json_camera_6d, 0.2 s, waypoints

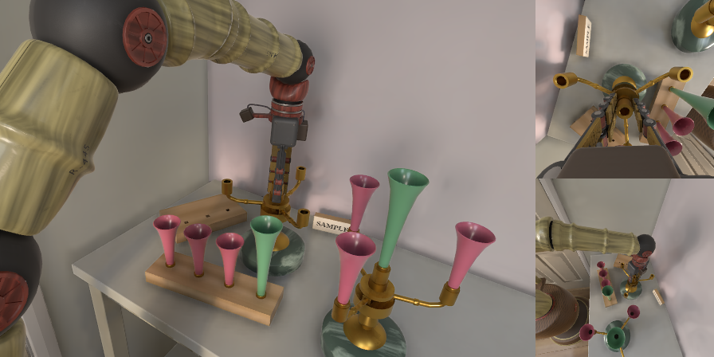R 22 25 801, -9 88 46, -6 46 -89, 31. Base. Camera 579, 7 -88 -47
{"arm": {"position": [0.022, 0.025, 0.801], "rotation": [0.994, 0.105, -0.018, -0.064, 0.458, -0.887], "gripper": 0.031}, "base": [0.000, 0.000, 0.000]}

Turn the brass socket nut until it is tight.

{"arm": {"position": [0.022, 0.024, 0.801], "rotation": [0.994, 0.108, -0.026, -0.073, 0.455, -0.887], "gripper": 0.044}, "base": [0.000, 0.000, 0.000]}
